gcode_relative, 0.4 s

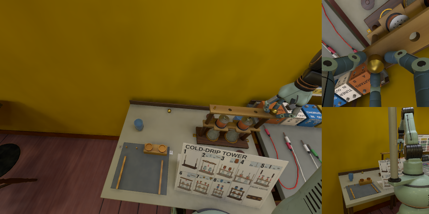R 441 -245 1047, 0 0 -100, 91 42 0, 33, tips 0 -24 146, 21 12 146, -22 13 147. Base. Head 6 52. Camera 47 218 1516, 61 6 -79, 10 -99 0

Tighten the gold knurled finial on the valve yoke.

G91 G1 X0.0 Y0.0 Z0.0 A0.1 B-0.1 C48.1 S33.7
